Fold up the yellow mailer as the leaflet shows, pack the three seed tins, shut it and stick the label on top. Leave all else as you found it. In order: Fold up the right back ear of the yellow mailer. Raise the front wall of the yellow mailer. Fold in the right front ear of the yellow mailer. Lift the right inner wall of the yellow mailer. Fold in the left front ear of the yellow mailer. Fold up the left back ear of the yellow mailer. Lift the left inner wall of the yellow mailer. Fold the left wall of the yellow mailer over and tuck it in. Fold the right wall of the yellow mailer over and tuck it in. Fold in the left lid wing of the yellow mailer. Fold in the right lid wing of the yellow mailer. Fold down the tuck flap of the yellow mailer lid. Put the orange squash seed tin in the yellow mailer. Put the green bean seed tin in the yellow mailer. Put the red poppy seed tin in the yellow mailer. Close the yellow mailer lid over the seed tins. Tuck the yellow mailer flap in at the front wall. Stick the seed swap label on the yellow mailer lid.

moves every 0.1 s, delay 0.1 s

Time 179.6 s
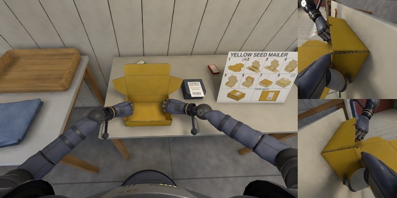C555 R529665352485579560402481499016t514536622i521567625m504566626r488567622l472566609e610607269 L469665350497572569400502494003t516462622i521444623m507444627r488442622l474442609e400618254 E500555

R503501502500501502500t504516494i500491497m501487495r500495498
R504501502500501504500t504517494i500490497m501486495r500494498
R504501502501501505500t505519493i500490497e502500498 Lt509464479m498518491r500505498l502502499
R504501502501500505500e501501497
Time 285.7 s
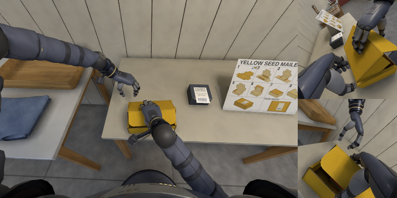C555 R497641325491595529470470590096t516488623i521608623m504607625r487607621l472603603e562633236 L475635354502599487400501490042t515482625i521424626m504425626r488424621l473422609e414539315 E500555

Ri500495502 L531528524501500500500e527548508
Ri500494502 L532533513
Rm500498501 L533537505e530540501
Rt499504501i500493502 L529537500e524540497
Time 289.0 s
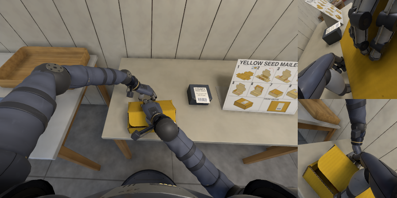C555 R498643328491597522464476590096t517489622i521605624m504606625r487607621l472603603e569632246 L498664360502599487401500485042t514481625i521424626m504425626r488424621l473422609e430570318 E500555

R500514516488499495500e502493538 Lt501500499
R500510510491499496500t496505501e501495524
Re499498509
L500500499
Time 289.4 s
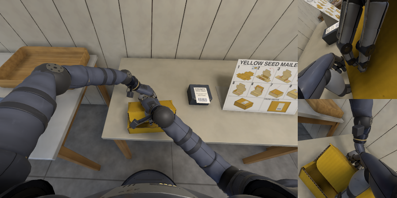C555 R498645333495599512464487592096t515489622i521604625m504606625r487607621l472603603e570630259 L498664360502599487401500485042t515481624i521425625m504425626r488424621l473422609e430570318 E500555

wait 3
Lt501500501
Ri501488503
hold
Li500501501
hold
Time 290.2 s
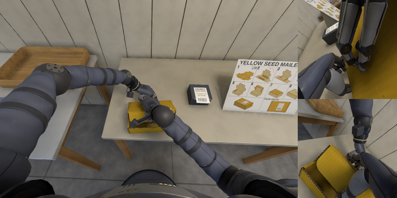C555 R498645333495599512464487592096t515489623i521604625m504606625r487607621l472603603e570630260 L498664360502599487401500485042t515481625i521425626m504425626r488424621l473422609e430570318 E500555

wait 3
Lt502500500
Rt498503501
Li501501499
hold
hold
Rt499504501
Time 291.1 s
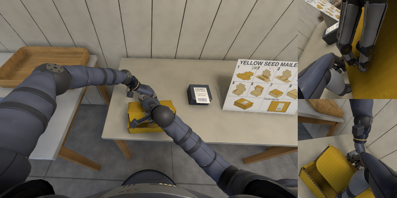C555 R498645333495599512464487592096t515488623i521603625m504606625r487607621l472603603e570630260 L498664360502599487401500485042t515482625i521425625m504425626r488424621l473422609e430570318 E500555

Rt499504500
hold
Lt501500499
hold
R501505499498500499500t499503501i499490502
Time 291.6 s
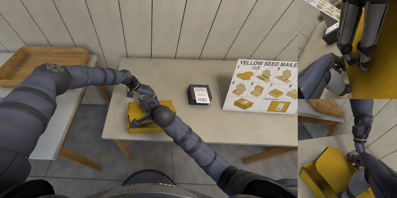C555 R498646333495599511463488592096t515490623i522601625m504606625r487607621l472603603e570630260 L498664360502599487401500485041t515481624i521425625m504425626r488424621l473422609e430570318 E500555

hold
hold
hold
Rt500503501 Lt501500501
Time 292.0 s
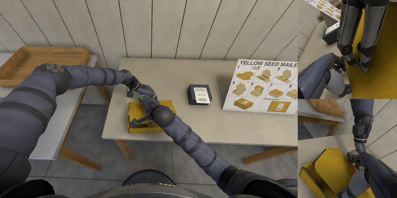C555 R498646333496599511464488592096t515489623i521600626m504606625r487607621l472603603e570630260 L498664360502599487401500485042t515481624i521425625m504425626r488424621l473422609e430570318 E500555

Rt500503500
Ri499491502
hold
hold
Lt501501500i500500501
Ri499491502
hold
hold
hold
Li500500499
Lt501500500
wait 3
Li501501500
Ri499492502
hold
hold
Ri499492501
Ri499493501
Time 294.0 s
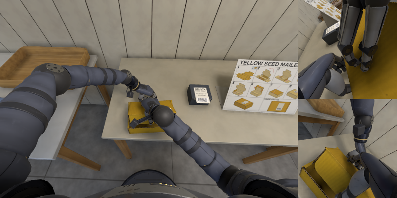C555 R498646332496599511463488592096t515490622i521601626m504606625r487607621l472603603e570630260 L498664360502599487401500485042t515481624i521425625m504425626r488424621l473422609e430570318 E500555

Ri499494501
hold
Ri499493502
Ri499492502
Li500500501
Ri499491502
hold
Li501501500
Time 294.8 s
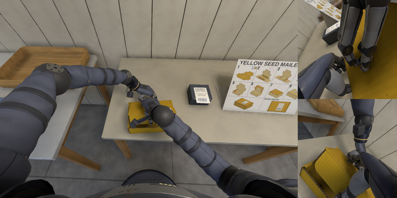C555 R498646332496599511463488592096t515490622i521601626m504606625r487607621l472603603e570630260 L498664360502599487401500485041t515481624i521425625m504425626r488424621l473422609e430570318 E500555

hold
hold
hold
Li500501499
hold
Li500500499
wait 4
Ri499492502 Lt501501500i501501501
hold
hold
Ri499493501
hold
Ri499494501
hold
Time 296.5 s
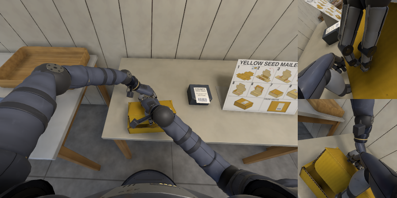C555 R498646332496599511463488592096t515490622i521601625m504606625r487607621l472603603e570629260 L498664360502599487401500485042t515482624i521425626m504425626r488424621l473422609e430570318 E500555

Ri499493502 Lt501500500
Ri499492502
Li500500499
hold
Ri500492502
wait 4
Li500501501
Ri499493501
Rt499502501
hold
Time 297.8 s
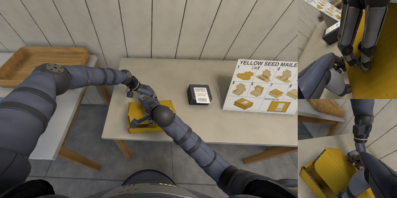C555 R498646332496599511463488592096t516490622i521601626m504606625r487607621l472603603e570630260 L498664360502599487401500485042t515482624i521425626m504425626r488424621l473422609e430570318 E500555

R501505499
R501506499e505499503
R501507499499500500500t499504501i499492502e507498504 Lt501500501
R502507499i499491502
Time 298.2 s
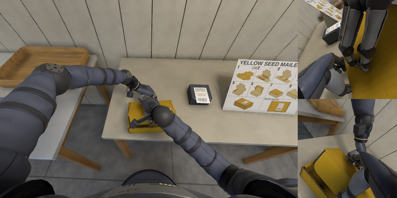C555 R498646333496599511463488592096t515489622i521601625m504606625r487607621l472603603e570629261 L498664360502599487401500485042t515482624i521425626m504425626r488424621l473422609e430570318 E500555

R501508498499500499500
R501509499e504499503 Lt501500500i501500499
R501509499497500499500i500491502e505498506
R502509500t498503500
